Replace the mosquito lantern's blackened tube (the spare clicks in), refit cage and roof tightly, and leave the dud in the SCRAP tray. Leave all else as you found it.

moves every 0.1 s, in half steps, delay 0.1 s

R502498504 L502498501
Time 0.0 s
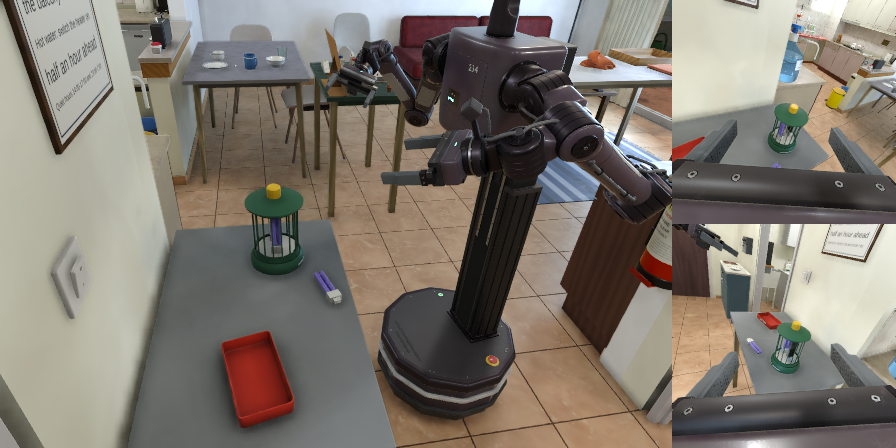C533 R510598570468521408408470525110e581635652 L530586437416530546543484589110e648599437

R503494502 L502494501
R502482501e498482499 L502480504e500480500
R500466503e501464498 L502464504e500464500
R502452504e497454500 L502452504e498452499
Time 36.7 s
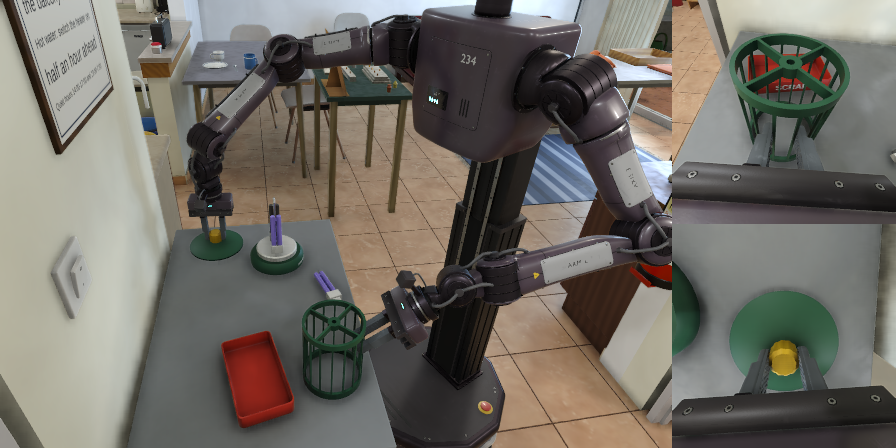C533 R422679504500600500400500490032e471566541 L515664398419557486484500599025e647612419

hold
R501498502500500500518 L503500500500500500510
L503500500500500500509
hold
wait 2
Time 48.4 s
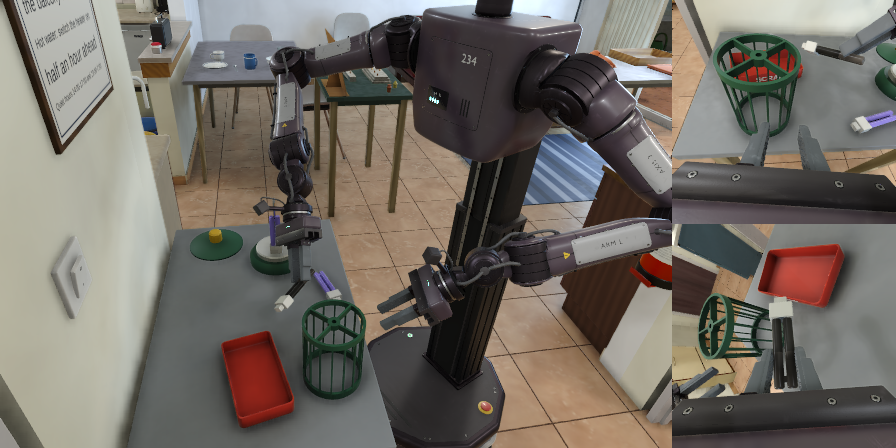C533 R485657426510570429428554544025e473575541 L529658404418557492490500599034e660600417

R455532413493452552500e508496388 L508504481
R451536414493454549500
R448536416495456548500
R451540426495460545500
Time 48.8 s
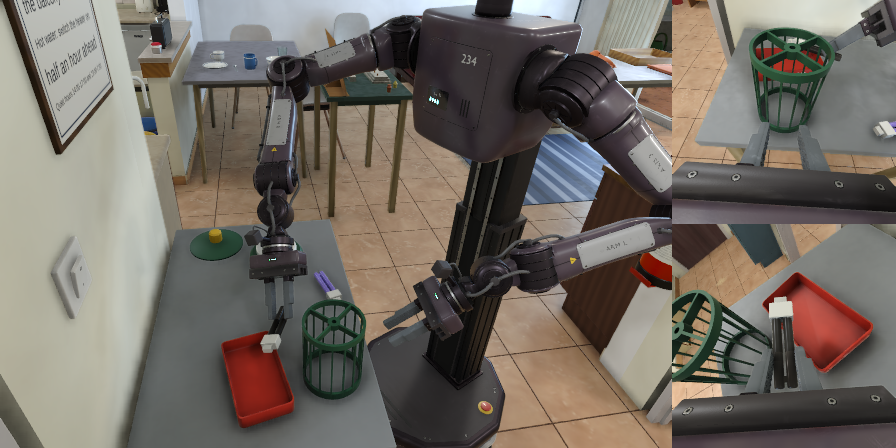C533 R476663408509570429405527514025e475575523 L530659400419557487484500599034e661600418

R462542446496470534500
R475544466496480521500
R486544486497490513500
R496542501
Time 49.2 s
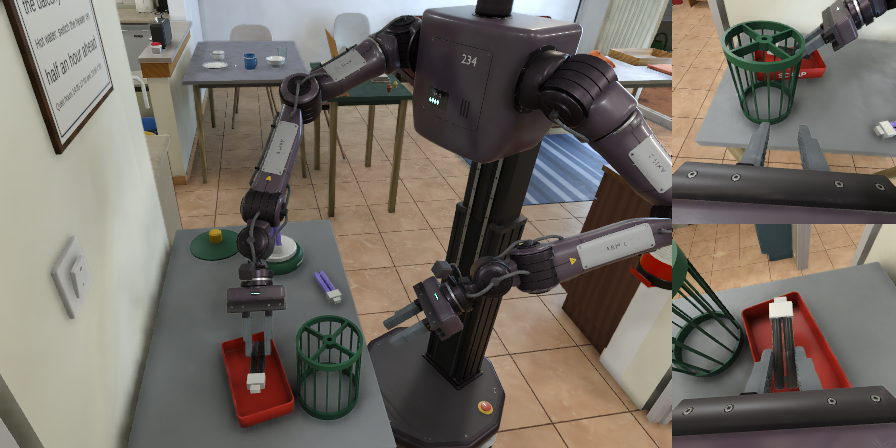C533 R468673395508570429401502490025e485581504 L531659400419557487484500599034e661600418

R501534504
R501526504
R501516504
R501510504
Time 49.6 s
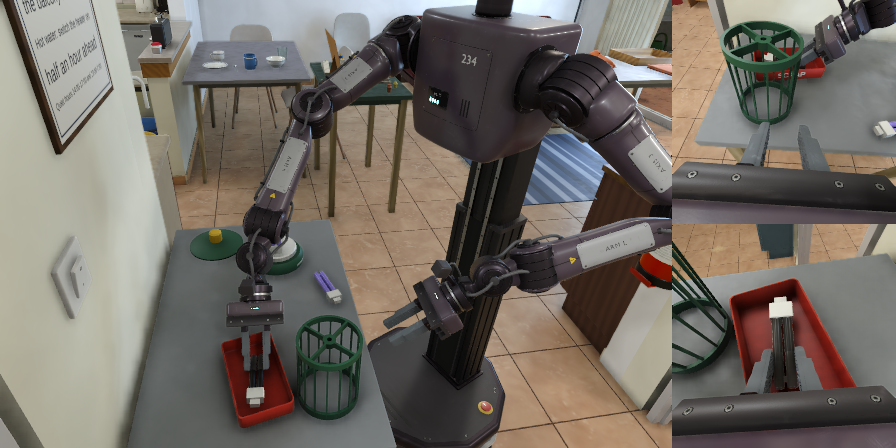C533 R467681394508570429401499489025e491587500 L530659400419557487484500599034e661600418

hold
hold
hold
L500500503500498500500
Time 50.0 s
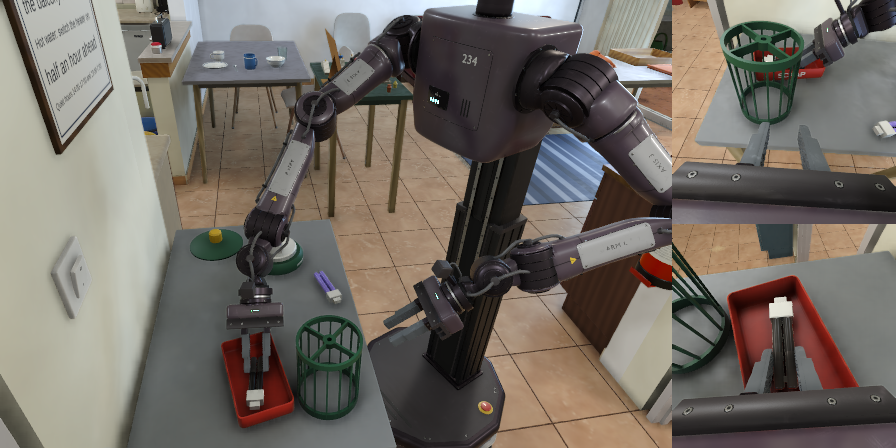C533 R467682394508570429401499489025e492588499 L531659400419557487484500599034e660600418

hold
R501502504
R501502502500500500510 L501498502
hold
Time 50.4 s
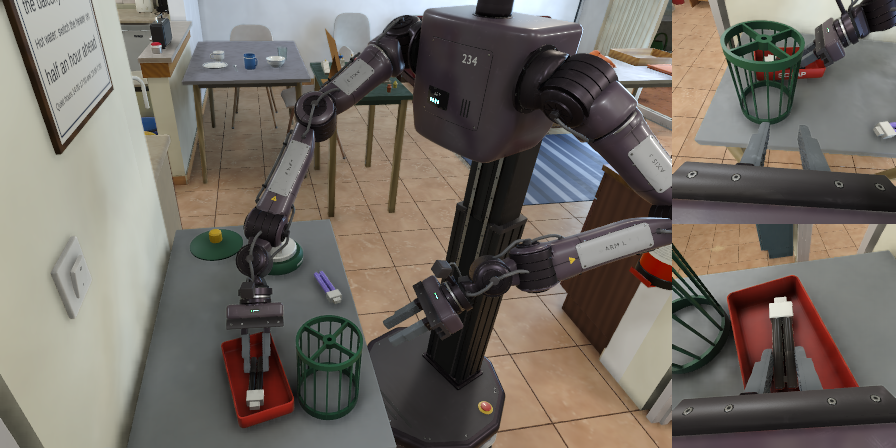C533 R467682394508570429401499489025e492588499 L531660400419557487483500599034e660600418

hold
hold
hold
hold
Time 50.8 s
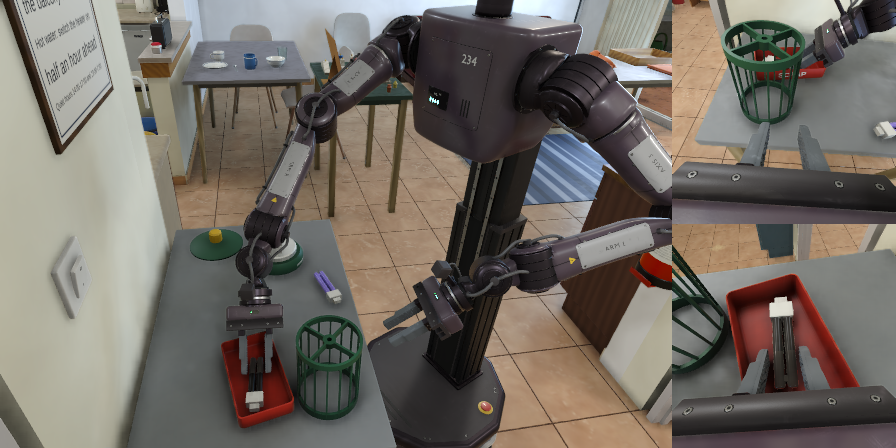C533 R467682394508570429401499489035e493588498 L530660400419557487483500599034e661600418

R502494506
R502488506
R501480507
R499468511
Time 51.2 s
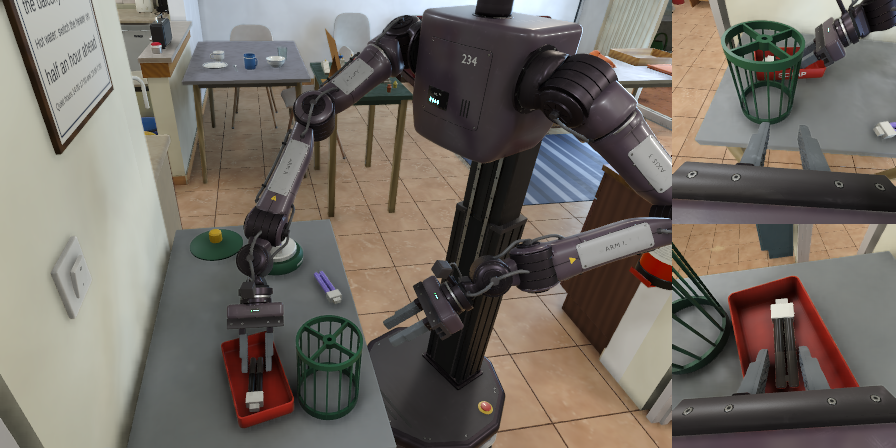C533 R467680394508570429401499489035e490587500 L531659400419557487483500599034e661600418

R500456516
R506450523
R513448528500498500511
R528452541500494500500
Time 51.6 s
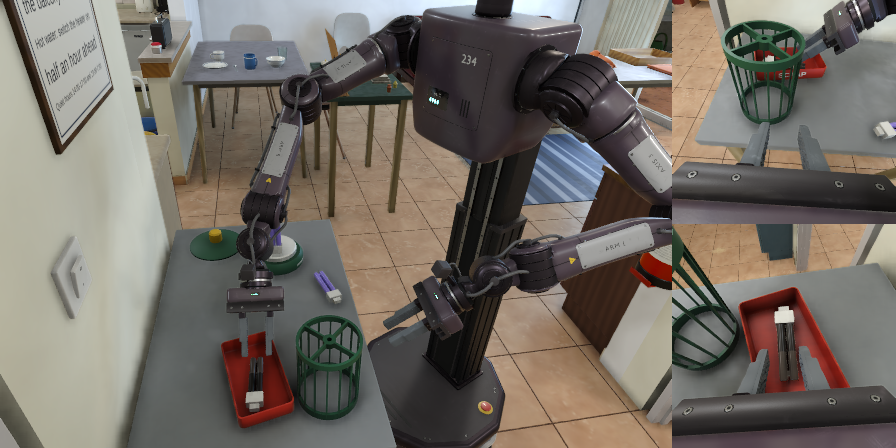C533 R468670398508570429401499488035e481578508 L530659400419557487484500599034e661600418

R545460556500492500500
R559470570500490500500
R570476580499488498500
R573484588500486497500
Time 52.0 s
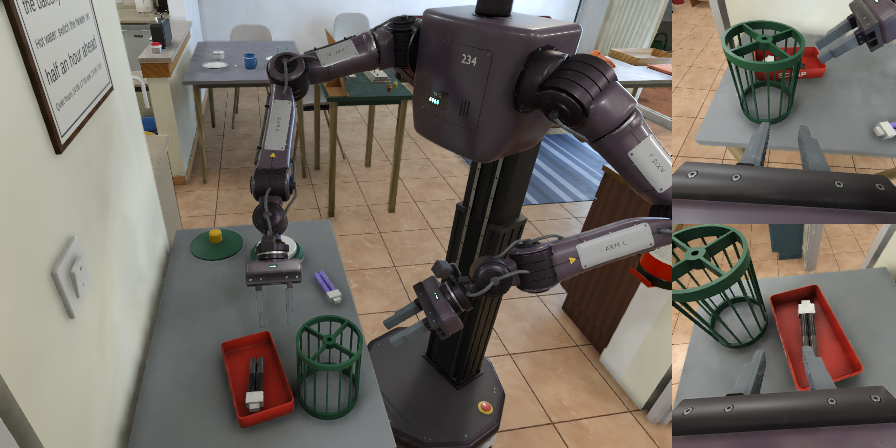C533 R480663412512570429402499482046e474570524 L531659400419557487484500599034e661600418

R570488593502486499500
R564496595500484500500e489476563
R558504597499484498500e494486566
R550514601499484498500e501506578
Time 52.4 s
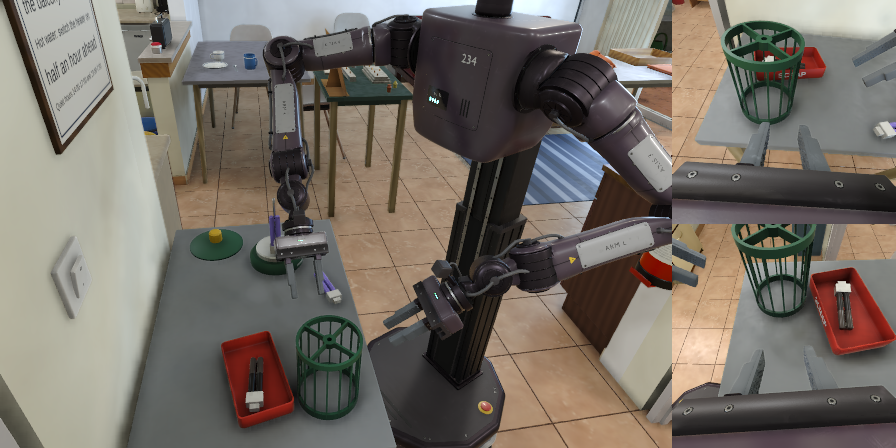C533 R494662433520570431404499471046e471565539 L531659400419557487484500599034e661600418

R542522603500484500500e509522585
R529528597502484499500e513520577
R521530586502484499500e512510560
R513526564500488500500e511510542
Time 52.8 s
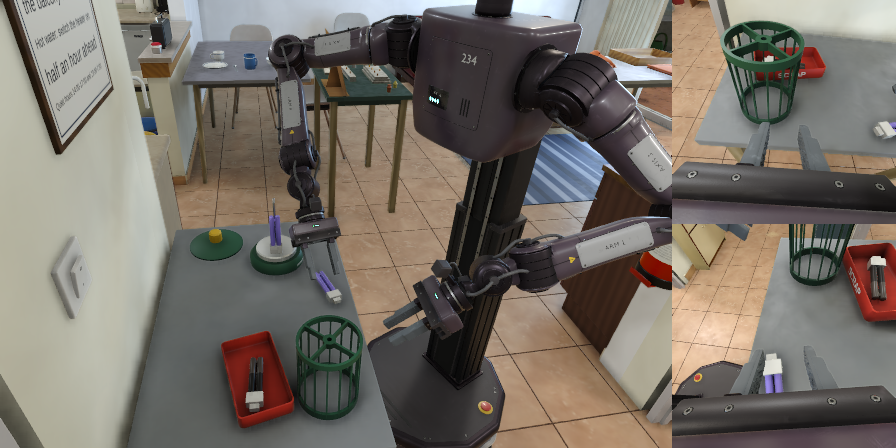C533 R500668454528570434408500460046e473569556 L530659400419557487484500599034e660600418

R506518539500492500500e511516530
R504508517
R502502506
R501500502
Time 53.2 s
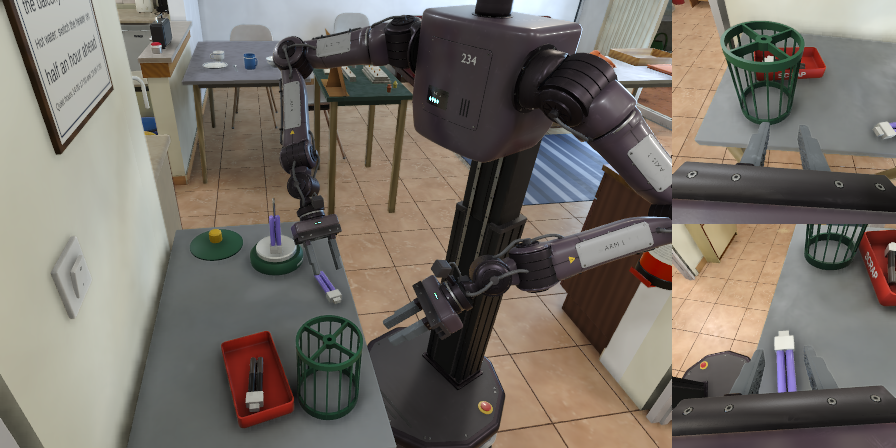C533 R501670459531570435410500457046e475571560 L530659400419557487483500599034e660600418

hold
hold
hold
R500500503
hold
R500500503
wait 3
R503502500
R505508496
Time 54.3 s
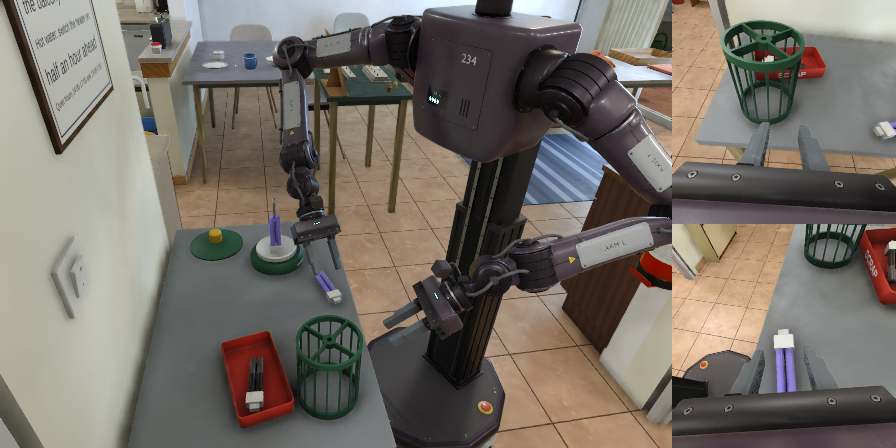C533 R501671459531570436410500457046e475571560 L530659400419557487483500599034e660600418

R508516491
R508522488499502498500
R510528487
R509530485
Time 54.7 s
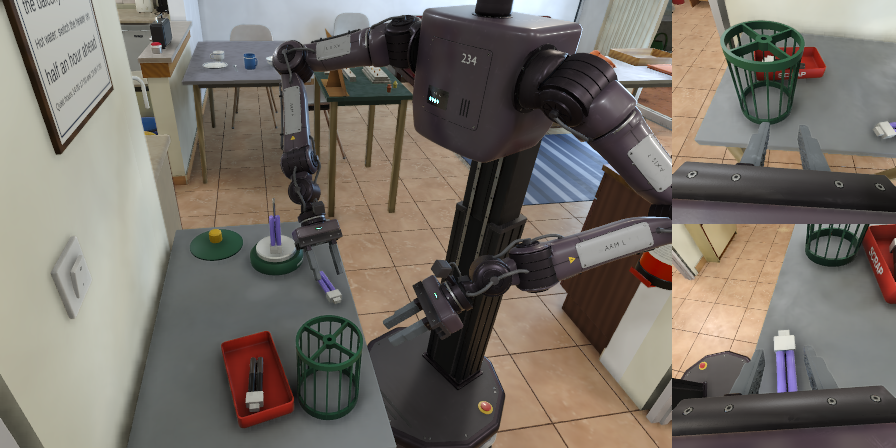C533 R502675457531570435409500458046e475575556 L530659400419557487483500599034e660600418

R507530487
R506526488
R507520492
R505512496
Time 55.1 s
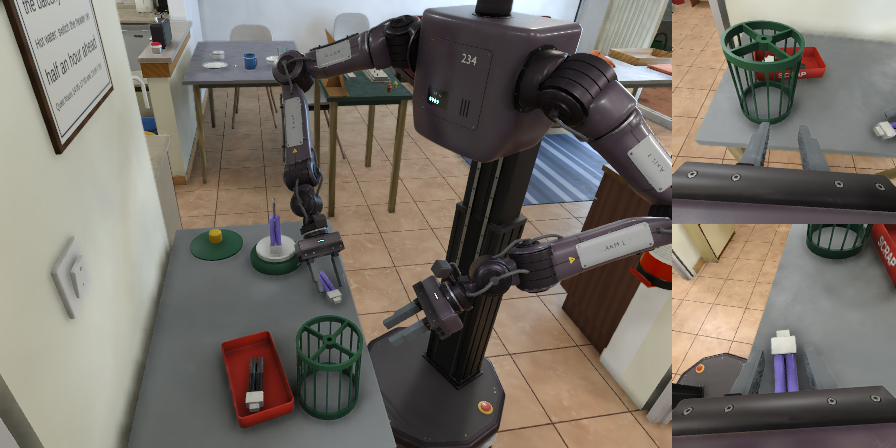C533 R503681454531570435409500458046e475579552 L530659400419557487483500599034e660600418

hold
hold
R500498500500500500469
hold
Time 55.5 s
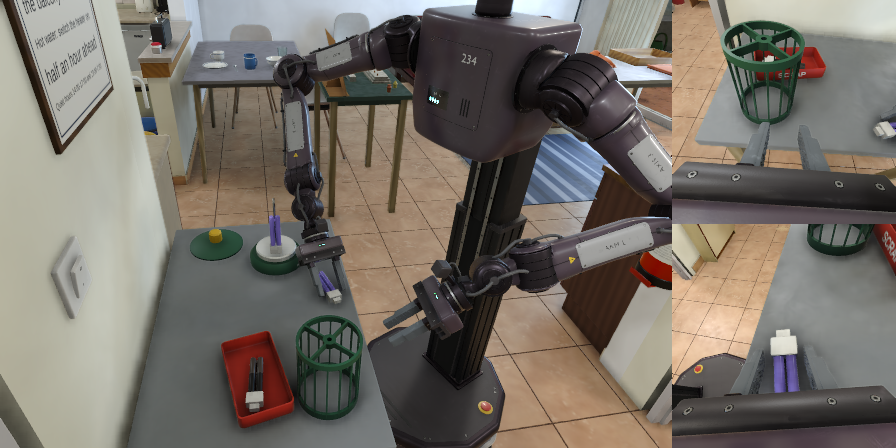C533 R504683453531570435409500458046e476580551 L531659400419557487483500599034e660600418

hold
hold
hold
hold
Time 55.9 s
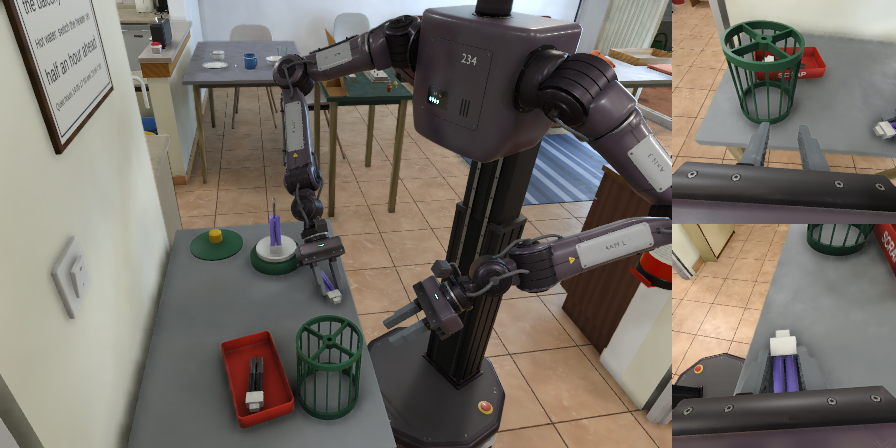C533 R504683453531570435409500458031e476580551 L530659400419557487483500599034e660600418

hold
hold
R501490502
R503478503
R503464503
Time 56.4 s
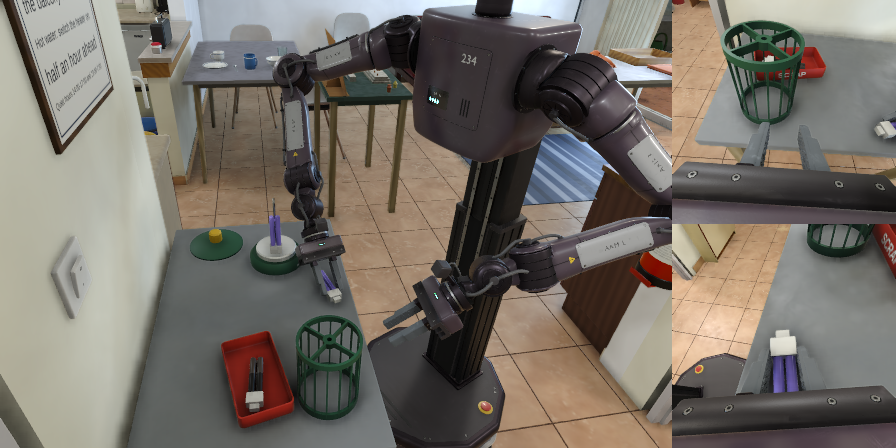C533 R504681453531569435409500458030e476579551 L530659400419557487483500599034e660600418

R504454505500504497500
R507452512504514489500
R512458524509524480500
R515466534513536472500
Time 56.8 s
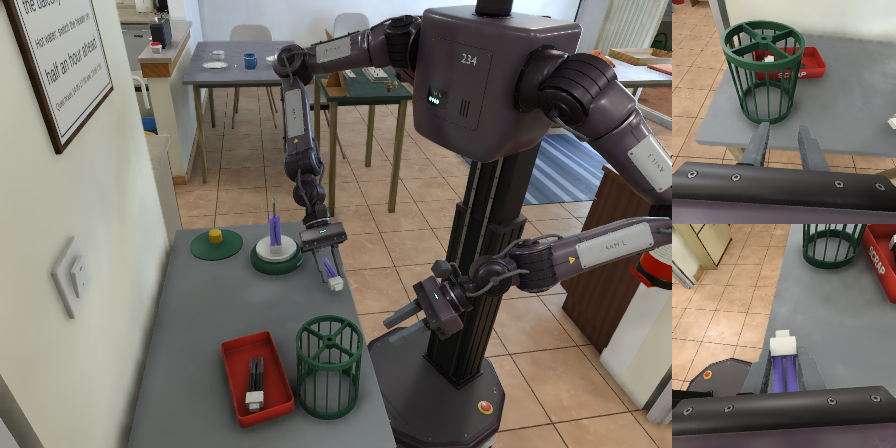C533 R505671456530569434406509467030e475574559 L530659400419557487483500599034e660600418

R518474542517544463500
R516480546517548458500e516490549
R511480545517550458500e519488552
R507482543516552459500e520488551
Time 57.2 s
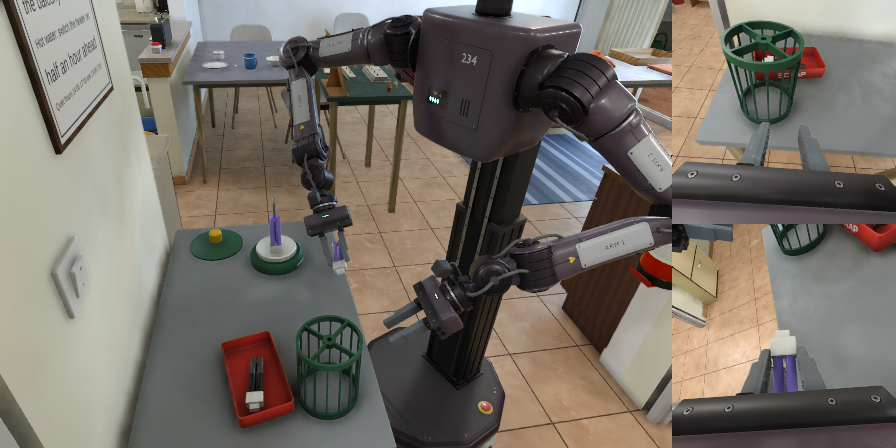C533 R508667464527570434407536499030e478572568 L531659400419557487484500599034e660600418

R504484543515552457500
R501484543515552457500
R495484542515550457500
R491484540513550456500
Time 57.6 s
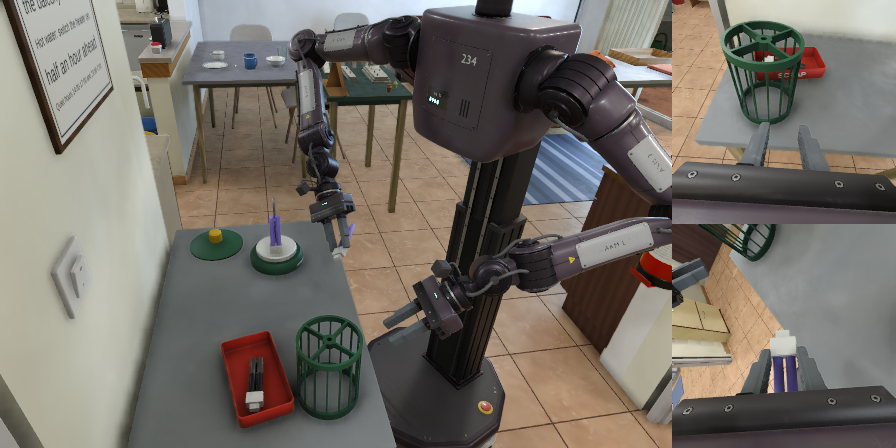C533 R508663474522570432434562542030e485569582 L530659400419557487483500599034e660600418

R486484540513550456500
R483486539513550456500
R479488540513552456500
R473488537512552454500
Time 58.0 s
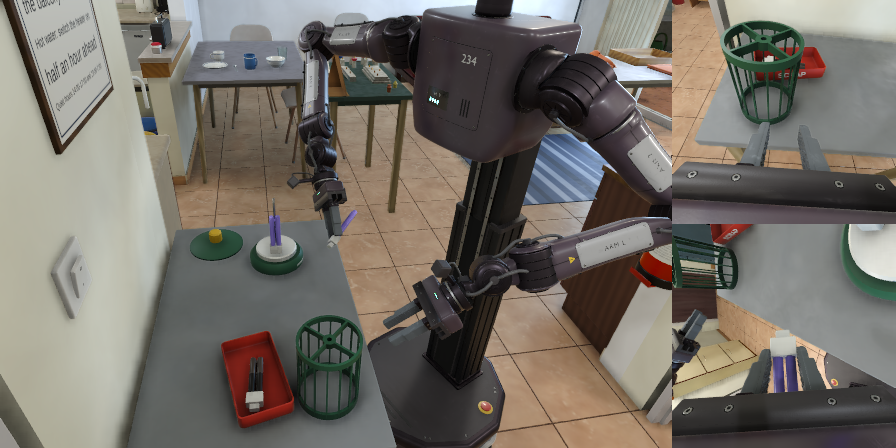C533 R504660483519570431479572566030e491564591 L530659400419557487483500599034e660600418

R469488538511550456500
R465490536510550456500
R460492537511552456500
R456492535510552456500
